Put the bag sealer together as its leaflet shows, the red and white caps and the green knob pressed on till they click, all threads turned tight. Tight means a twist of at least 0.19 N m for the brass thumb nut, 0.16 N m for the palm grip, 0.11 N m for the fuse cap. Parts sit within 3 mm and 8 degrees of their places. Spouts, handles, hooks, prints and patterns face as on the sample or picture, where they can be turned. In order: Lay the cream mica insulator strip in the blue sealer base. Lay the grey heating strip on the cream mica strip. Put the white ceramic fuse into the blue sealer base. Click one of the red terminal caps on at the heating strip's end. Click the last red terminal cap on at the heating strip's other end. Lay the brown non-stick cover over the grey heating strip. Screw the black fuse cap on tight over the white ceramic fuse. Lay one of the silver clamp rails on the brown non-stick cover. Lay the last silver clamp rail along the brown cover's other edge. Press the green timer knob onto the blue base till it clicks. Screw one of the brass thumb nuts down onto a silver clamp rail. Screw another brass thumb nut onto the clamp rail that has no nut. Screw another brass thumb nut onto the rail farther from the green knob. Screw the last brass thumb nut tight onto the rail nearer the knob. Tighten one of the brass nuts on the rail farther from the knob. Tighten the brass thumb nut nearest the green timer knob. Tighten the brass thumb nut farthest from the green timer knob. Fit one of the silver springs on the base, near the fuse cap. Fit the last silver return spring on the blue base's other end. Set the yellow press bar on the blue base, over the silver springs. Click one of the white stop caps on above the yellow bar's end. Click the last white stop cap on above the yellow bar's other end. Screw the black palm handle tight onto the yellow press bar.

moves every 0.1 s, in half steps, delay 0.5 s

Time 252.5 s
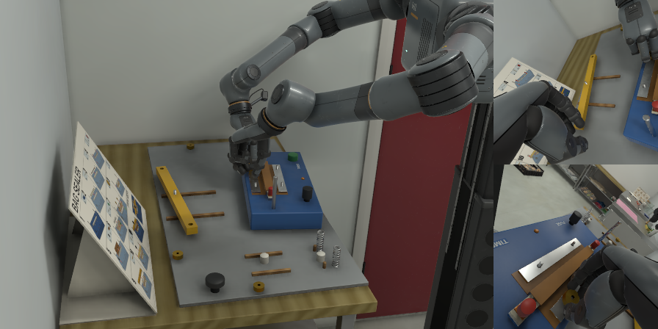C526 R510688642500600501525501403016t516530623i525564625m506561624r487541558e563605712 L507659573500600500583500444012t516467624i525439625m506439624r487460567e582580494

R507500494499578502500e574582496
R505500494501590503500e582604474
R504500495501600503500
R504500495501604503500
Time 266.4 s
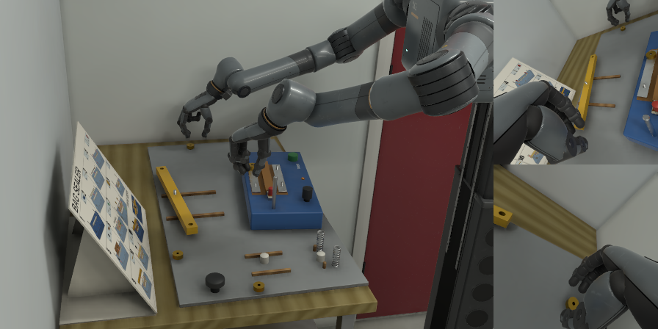C526 R465693701500600499400500498034t517522623i526572624m506572624r487540566e576622711 L507659573500600500583500444012t516467624i525439625m506439624r487460567e582580494

hold
hold
R499516502
R501530503
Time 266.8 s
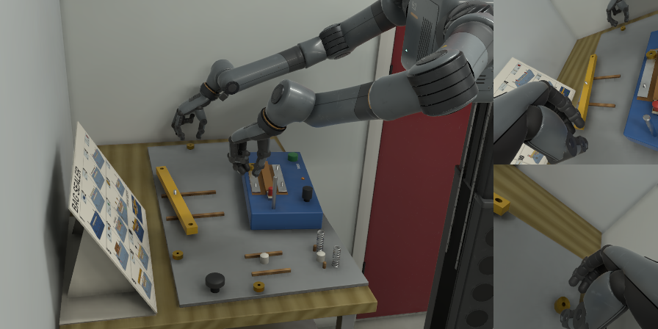C526 R463696704500600499400500492034t517522623i526572624m506572624r487540566e572620709 L507659573500600500583500444012t516467624i525439625m506439624r487460567e582580494

R502532501
R500528500501500503500
R500520500
R500512500
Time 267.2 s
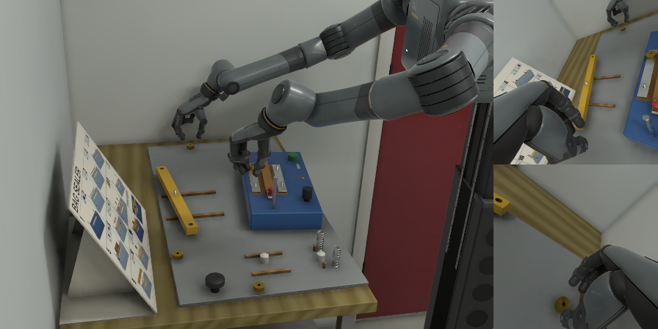C526 R463696705500600500400500492034t517522623i526572624m506572624r487540566e572620709 L507659573500600500583500444012t516467624i525439625m506439624r487460567e582580494

hold
hold
hold
R502500501
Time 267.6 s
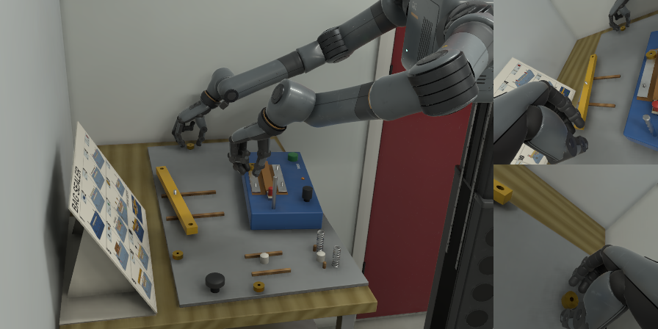C526 R463703705499600500400499492034t517522623i526572624m506572624r487540566e571622706 L507659573500600500583500444012t516467624i525439625m506439624r487460567e582580494

Rt500502500i500498500m500498500
Rt500504500i500496500m500496500
Rm500496500
Rt500503500i500496500m500496500
Rt500503500i500496500m500496500
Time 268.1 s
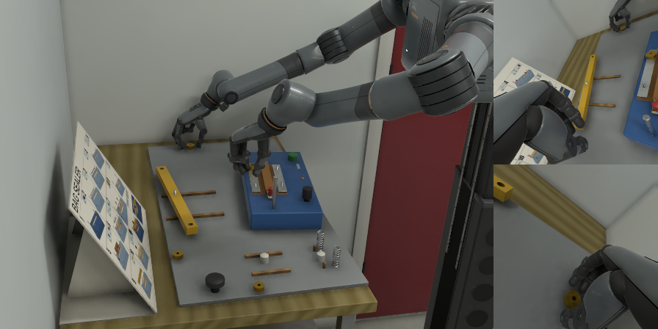C526 R463704705499600500400499492034t517522623i526572624m506572624r487540566e570622704 L507659573500600500583500444012t516467624i525439625m506439624r487460567e582580494

Ri500496500m500496500
Rt500503500i500496500m500496500
Rt500503500i500496500m500496500
Rt500503500i500495500m500496500
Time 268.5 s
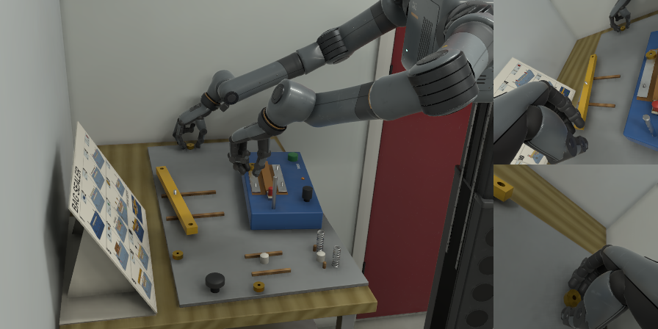C526 R463704705499600500400499492027t517525623i525568624m506569624r487540566e570622705 L507659573500600500583500444012t516467624i525439625m506439624r487460567e582580494

Rt500498500i500501500m500495500
Rt500504499i500499499m500499499
Rt501510498i500497499m500498499r500500498
Ri500496499r500500497
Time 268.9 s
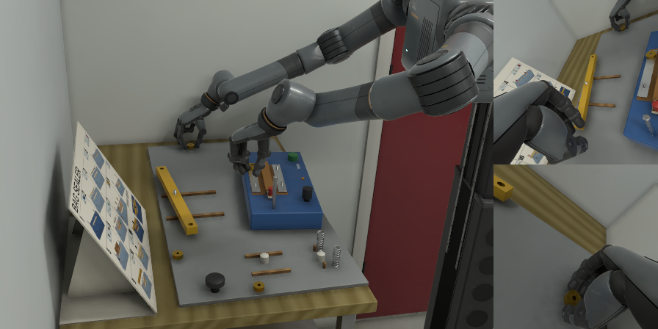C526 R463704705499600500400499492020t517528623i525564625m506564624r487540566e570622705 L507659573500600500583500444012t516467624i525439625m506439624r487460567e582580494

Rt501507498m500498499
Rt501507498m500497498r500500497
Rr500500497
Rt501508498i500494498m500495498
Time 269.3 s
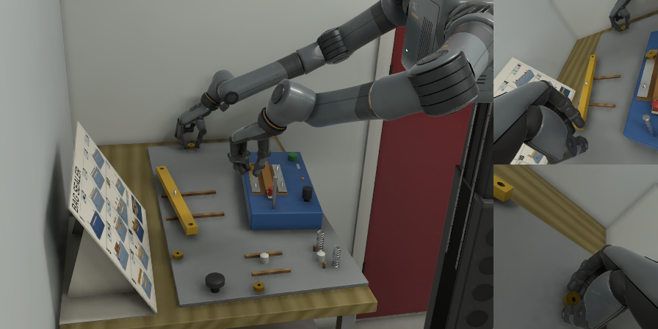C526 R463704705499600500400499492019t517527623i525563624m506562624r487540566e570622705 L507659573500600500583500444012t516467624i525439625m506439624r487460567e582580494

Rr500500497
Rt501509498
Rm500496499r500501497
R500496500t501510498
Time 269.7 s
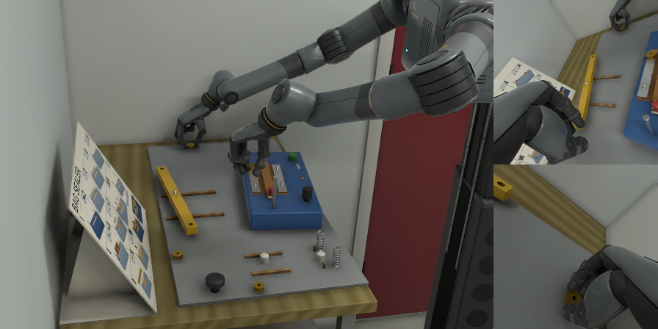C526 R463704705499600500400499492017t517529623i525563625m506563624r487540563e570622705 L507659573500600500583500444012t516467624i525439625m506439624r487460567e582580494

R503482497500496500500r500501498
R510466492500486500500r500501499
R527452475501466498500r500501499
R547444455500446500500t501511497i500494499m500495498r500501499e531464567
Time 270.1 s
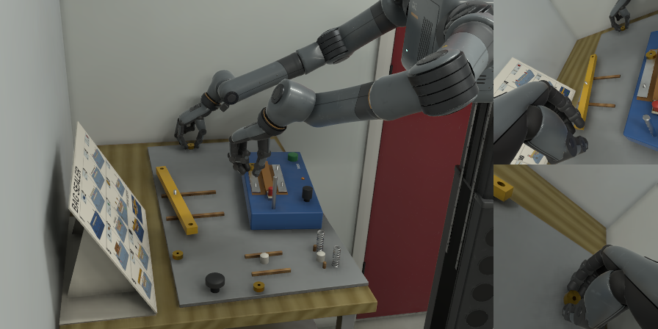C526 R463704705499600500400499492017t517529623i525562624m506562624r487540559e570622705 L507659573500600500583500444012t516467624i525439625m506439624r487460567e582580494

R563450443498434499500t501512497
R570456437499428497500i499493498m500494498
R570462433499426497500
R568466432498426499500
